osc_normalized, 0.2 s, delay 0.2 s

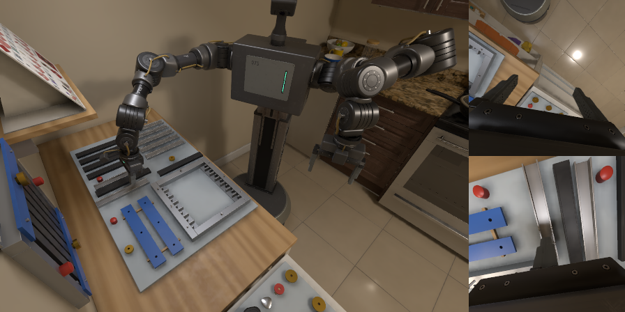R 686 -348 908, 15 -7 -99, -42 -91 0, 0. L 518 345 1119, 0 0 -100, 0 100 0, 110. Base. Camera 1106 262 1621, -69 -28 -66, -41 91 4

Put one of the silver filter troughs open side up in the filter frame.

[0.000, 0.000, 0.000, 0.000, 0.000, 0.000, 0.99, 0.000, 0.000, 0.000, 0.000, 0.000, 0.000, -1.00, 0.000, 0.000, 0.000]
